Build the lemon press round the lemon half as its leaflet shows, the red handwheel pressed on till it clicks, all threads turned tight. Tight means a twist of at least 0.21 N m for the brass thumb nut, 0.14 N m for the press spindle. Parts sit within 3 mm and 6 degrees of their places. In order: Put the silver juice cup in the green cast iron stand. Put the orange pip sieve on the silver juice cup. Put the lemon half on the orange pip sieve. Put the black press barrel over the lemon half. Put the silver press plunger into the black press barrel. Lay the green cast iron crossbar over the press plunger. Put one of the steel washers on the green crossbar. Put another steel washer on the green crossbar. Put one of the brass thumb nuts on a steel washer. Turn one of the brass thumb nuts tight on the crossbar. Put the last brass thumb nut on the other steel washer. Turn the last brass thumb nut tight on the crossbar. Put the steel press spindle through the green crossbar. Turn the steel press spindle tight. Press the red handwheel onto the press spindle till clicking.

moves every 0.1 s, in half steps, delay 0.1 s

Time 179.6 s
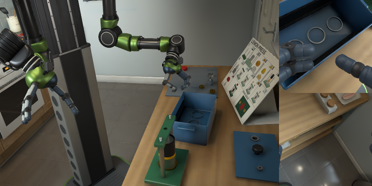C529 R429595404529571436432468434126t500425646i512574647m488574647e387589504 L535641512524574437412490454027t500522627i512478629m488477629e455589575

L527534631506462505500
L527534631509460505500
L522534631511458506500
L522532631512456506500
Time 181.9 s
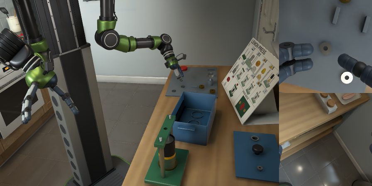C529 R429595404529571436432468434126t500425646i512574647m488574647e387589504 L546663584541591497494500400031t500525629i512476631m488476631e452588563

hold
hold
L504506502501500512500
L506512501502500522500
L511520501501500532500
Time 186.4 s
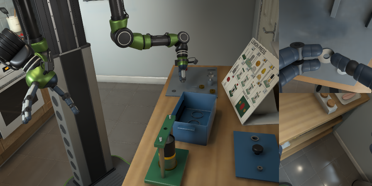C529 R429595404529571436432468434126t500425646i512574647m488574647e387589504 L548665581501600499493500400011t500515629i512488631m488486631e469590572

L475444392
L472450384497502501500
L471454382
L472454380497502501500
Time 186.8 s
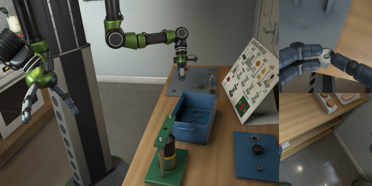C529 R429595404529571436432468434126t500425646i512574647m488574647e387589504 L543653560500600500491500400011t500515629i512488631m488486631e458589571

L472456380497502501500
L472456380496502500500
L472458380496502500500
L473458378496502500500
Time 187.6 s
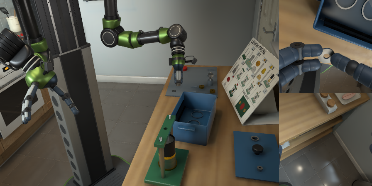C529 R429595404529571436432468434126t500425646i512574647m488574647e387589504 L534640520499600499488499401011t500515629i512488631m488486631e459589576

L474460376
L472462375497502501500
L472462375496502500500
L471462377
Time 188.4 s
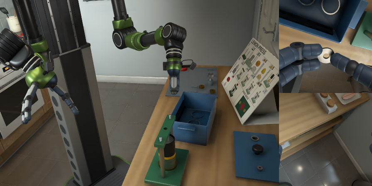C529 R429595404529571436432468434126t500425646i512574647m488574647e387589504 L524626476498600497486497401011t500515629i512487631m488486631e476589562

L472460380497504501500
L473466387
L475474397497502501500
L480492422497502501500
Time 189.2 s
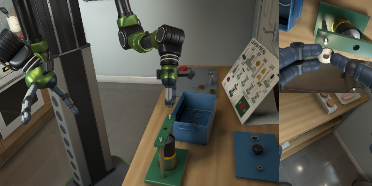C529 R429595404529571436432468434126t500425646i512574647m488574647e387589504 L516620443497600496483496401011t500515629i512487631m488486631e484582539

hold
hold
L501516503499500497500
L501532503501500494500
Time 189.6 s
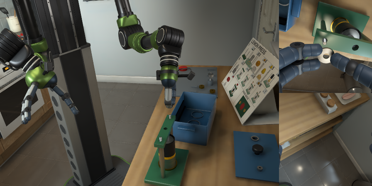C529 R429595404529571436432468434126t500425646i512574647m488574647e387589504 L516620443497600496483495401011t500515629i512487631m488486631e484582539

L501542503504500493500
L499538502505500491500
L499532502
L499528502
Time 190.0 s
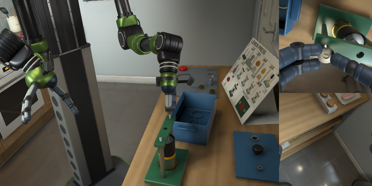C529 R429595404529571436432468434126t500425646i512574647m488574647e387589504 L517626443501600497483498401011t500515629i512487631m488486631e483583540

L499524502498500499500
L498522504
Lt500496498i500503498
L501506503
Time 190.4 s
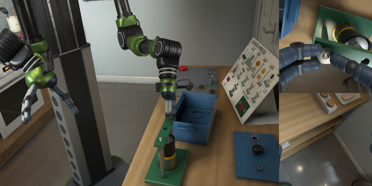C529 R429595404529571436432468434126t500425646i512574647m488574647e387589504 L517631443502600498483498401010t500515629i512487632m488486631e482583540

hold
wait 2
Lt500497498m500502499
Lt500499500i500501500m500501500
Lt500501500i500499500m500499500
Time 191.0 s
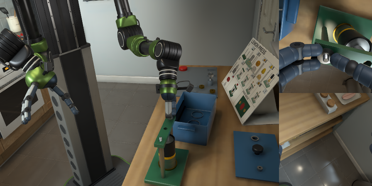C529 R429595404529571436432468434126t500425646i512574647m488574647e387589504 L517632443502600497483498401010t500515629i512487631m488486631e482583540

Lt500502500i500497500m500498500
Lt500504500i500496500m500496500
Lt500505500i500495500m500495500
Lt500506500i500493500m500493500
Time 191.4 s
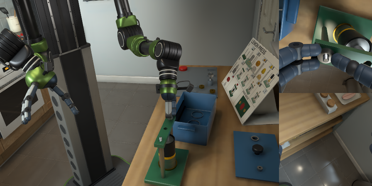C529 R429595404529571436432468434126t500425646i512574647m488574647e387589504 L517632443502600497483498401014t500516629i512485631m488485631e482583540

Lm500495499
hold
hold
Li500499499
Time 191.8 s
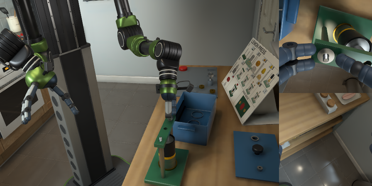C529 R429595404529571436432468434126t500425646i512574647m488574647e387589504 L517632443502600497483498401027t500522629i512479631m488478631e482583540

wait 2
L499482502
L498464504
L501452507495504493500
L502452517489508486500t500503500i500498500m500498500
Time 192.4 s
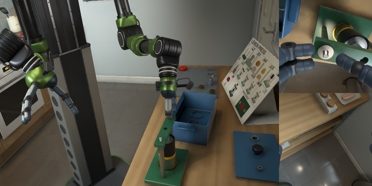C529 R429595404529571436432468434126t500425646i512574647m488574647e387589504 L517629443502600497483498401027t500522629i512478630m488478631e483583540

L508466538482512477500
L516482560478516473500
L527506588474516471500
L535524606474516473500
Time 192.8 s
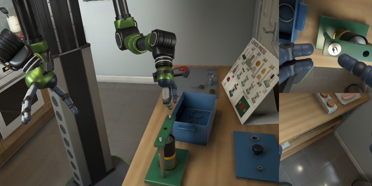C529 R429595404529571436432468434126t500425646i512574647m488574647e387589504 L519623449515598486475490404031t500525629i512476630m488477631e479586549

L539536617472516476500
L541540620473514479500
L542538623475514483500
L542538623477512484500
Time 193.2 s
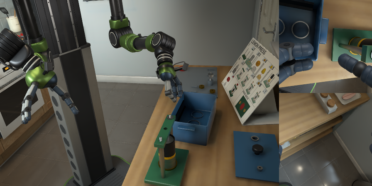C529 R429595404529571436432468434126t500425646i512574647m488574647e387589504 L526629469526591467464478409032t500525629i512476630m488476631e469590571

L540534622480512487500
L538534623482512491500
L535530624485512494500
L532530625488510496500
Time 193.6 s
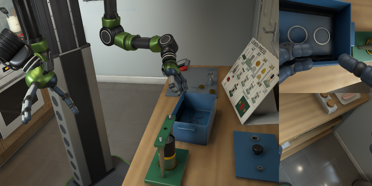C529 R429595404529571436432468434126t500425646i512574647m488574647e387589504 L534635490529584454455470416032t500525629i512476630m488476631e457588581

L529530623492508498500
L526534624497508501500
L521534626
L515536627504502500500
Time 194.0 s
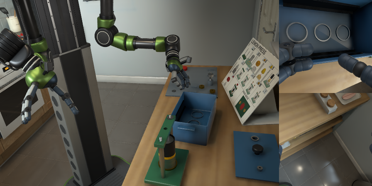C529 R429595404529571436432468434126t500425646i512574647m488574647e387589504 L539641512527581448450465420032t500525629i512476630m488476631e450588577

L507536625509500500500
L501538624513496500500
L494538625515492501500
L487538626518488500500
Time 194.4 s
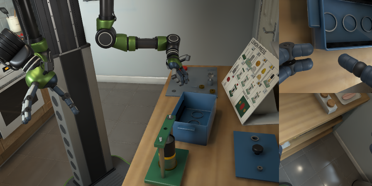C529 R429595404529571436432468434126t500425646i512574647m488574647e387589504 L541647534528583451451468419032t500525629i512476630m488476631e450588571

L479538624521486499500
L472538623526482498500
L467540620529476497500
L464542612530472498500
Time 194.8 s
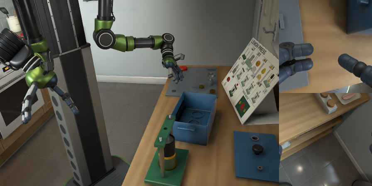C529 R429595404529571436432468434126t500425646i512574647m488574647e387589504 L537654558534587465460480410032t500525629i512476630m488476631e447587563

L468542592530472498500
L474540568528474499500
L483534541523478499500
L491526522518482500500
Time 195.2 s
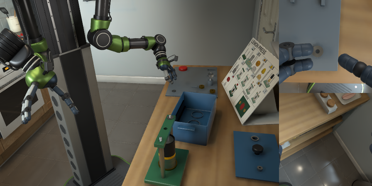C529 R429595404529571436432468434126t500425646i512574647m488574647e387589504 L532661572540590485475495403032t500525629i512476630m488476631e443585558

L495516509
hold
hold
L499500502
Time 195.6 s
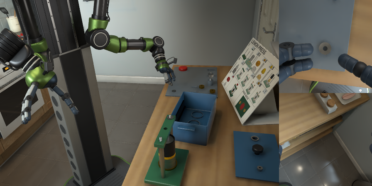C529 R429595404529571436432468434126t500425646i512574647m488574647e387589504 L532663573540591491479499402032t500525629i512476630m488476631e441584557

hold
L499500502502500501500
L504506502503500511500
L507514499505500521500
L510522498505500530500
L510526498506500537500
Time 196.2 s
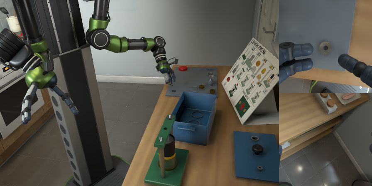C529 R429595404529571436432468434126t500425646i512574647m488574647e387589504 L532665573535593493480500402032t500525629i512476630m488476631e442585560

L509530500507500539500
L509530500507500539500
L505530498507500535500
L504528500506500528500
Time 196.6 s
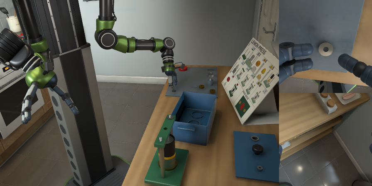C529 R429595404529571436432468434126t500425646i512574647m488574647e387589504 L533670573513599497480499402032t500525629i512476630m488476631e452588566

L500526500504500518500
L499522502
L497514501
hold
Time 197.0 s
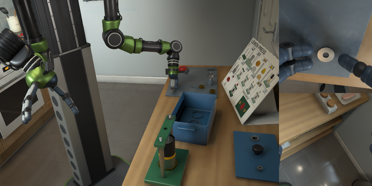C529 R429595404529571436432468434126t500425646i512574647m488574647e387589504 L534675572500600500480500402032t500525629i512476630m488476631e459589569

hold
Lt500497501i500504500m500504500
Lt500496501i500505500m500505500
Lt500496501m500505500
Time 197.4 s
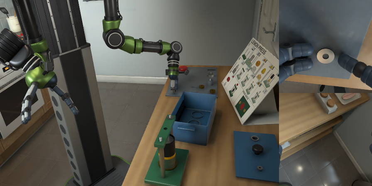C529 R429595404529571436432468434126t500425646i512574647m488574647e387589504 L534675572500600499480499402029t500524629i512478630m488478631e459589569

Lt500495500i500505500m500505500
Lt500495500i500505500m500505500
Lt500495500i500505500m500505500
Lt500496500i500505500m500505500
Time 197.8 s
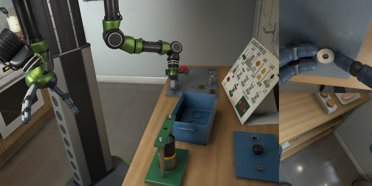C529 R429595404529571436432468434126t500425646i512574647m488574647e387589504 L534675572500600499480499402019t500519629i512483630m488483631e459589569

Lt500496501i500505500m500505500
Lt500501501i500505500m500501500
Lt500501500i500501500
Lt500498499i500501499m500503498
Lt500497498i500502498
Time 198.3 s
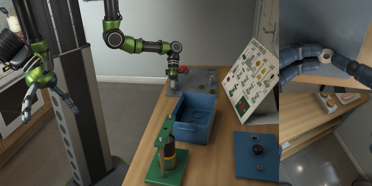C529 R429595404529571436432468434126t500425646i512574647m488574647e387589504 L534675572500600499480500402012t500516629i512488631m488486631e459589569

Lm500503498
L499496502
L499490502
L499482502
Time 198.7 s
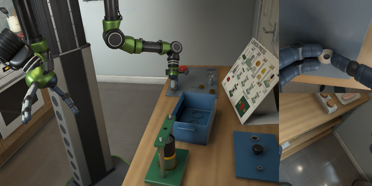C529 R429595404529571436432468434126t500425646i512574647m488574647e387589504 L534675572500600500480500402011t500516628i512488630m488486631e459589569

L500476500
L498474499
L497474501
L497482501
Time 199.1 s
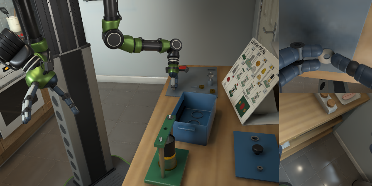C529 R429595404529571436432468434126t500425646i512574647m488574647e387589504 L534671572500600500480500402011t500516628i512488630m488486631e458589569

hold
hold
hold
L498482495
L498464483500502500500
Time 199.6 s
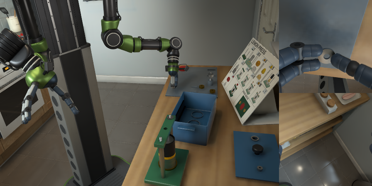C529 R429595404529571436432468434126t500425646i512574647m488574647e387589504 L534670572500600500480500402011t500516628i512488630m488486631e457589569

L493450453500504500500
L489444425499506502500
L485448398
L482452383497504501500
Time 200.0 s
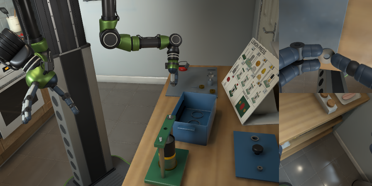C529 R429595404529571436432468434126t500425646i512574647m488574647e387589504 L533662565500600500478500402011t500516628i512488630m488486631e454588569

L480458373
L478460372497504501500
L478460372
L478458372
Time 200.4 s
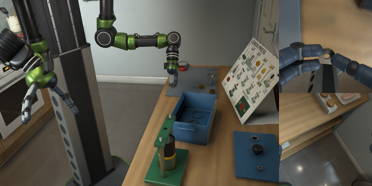C529 R429595404529571436432468434126t500425646i512574647m488574647e387589504 L530654544499600500476500403011t500516628i512488630m488486631e450588575

L478456372496502500500
L478456374
L476454373496502500500
L476454373
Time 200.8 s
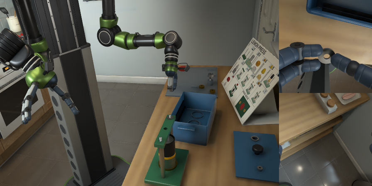C529 R429595404529571436432468434126t500425646i512574647m488574647e387589504 L526647521499600500474499403011t500516628i512488630m488486631e454588579

L476454373497502501500
L476452373497502501500
L475452374
L475452374497502501500
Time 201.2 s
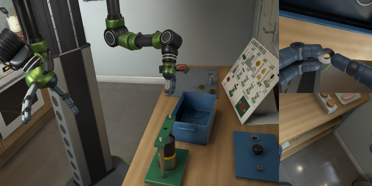C529 R429595404529571436432468434126t500425646i512574647m488574647e387589504 L521639499499600499473499404011t500516628i512488630m488486631e464589576

L475454374
L475454374497502501500
L473456374497502501500
L475456374
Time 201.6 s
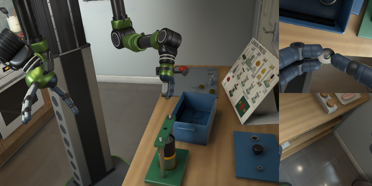C529 R429595404529571436432468434126t500425646i512574647m488574647e387589504 L516630474499600499472498404011t500516628i512488630m488486631e476589560

L475456374497502501500
L475458374
L476462373497502501500
L477466371
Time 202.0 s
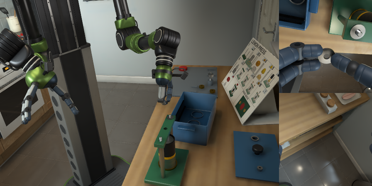C529 R429595404529571436432468434126t500425646i512574647m488574647e387589504 L512624454498600498471498404011t500516628i512488630m488486631e480586547

L478470372498502499500
L478474372498502499500
L480484377497504501500
L481492389
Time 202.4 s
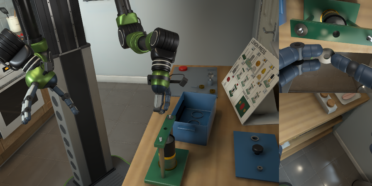C529 R429595404529571436432468434126t500425646i512574647m488574647e387589504 L508618427499600498470498405011t500516628i512488630m488486631e485574523

L487506417
L491516448
L496516478
L498508495
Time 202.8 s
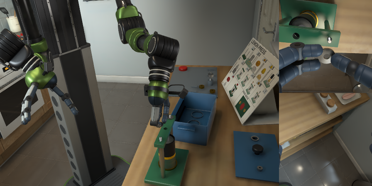C529 R429595404529571436432468434126t500425646i512574647m488574647e387589504 L506620413498600498469497405011t500516628i512488630m488486631e486567513

L499502502498502499500t500496498i500501500m500503499
hold
hold
L503516504497500501500
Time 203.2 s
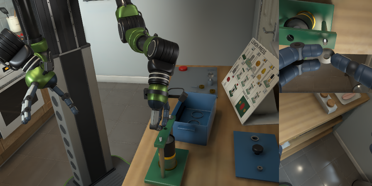C529 R429595404529571436432468434126t500425646i512574647m488574647e387589504 L505621412498600497468497405011t500515628i512488631m488486631e486567513

L503532504
L504542505497500501500
L503538504
L500532504
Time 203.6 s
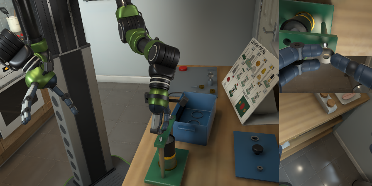C529 R429595404529571436432468434126t500425646i512574647m488574647e387589504 L506626412498600496468496405011t500515628i512487631m488486631e487567514

L500526504498500499500
L500522504
L500520504
L501514503
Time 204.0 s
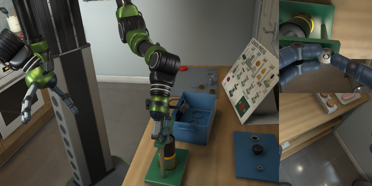C529 R429595404529571436432468434126t500425646i512574647m488574647e387589504 L506631412498600496468495405011t500515628i512487631m488486631e487567514

hold
L499500502
hold
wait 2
Lt500498499m500503499
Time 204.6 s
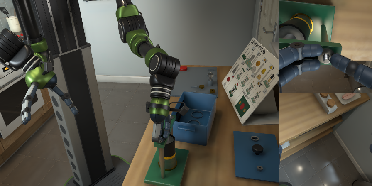C529 R429595404529571436432468434126t500425646i512574647m488574647e387589504 L506633412498600495468495405011t500515628i512487631m488486631e487567514

Lt500499500i500501500m500501500
Lt500501500i500499500m500499500
Lt500502500i500497500m500497500
Lt500504500i500496500m500496500
Lt500505500i500495500m500495500
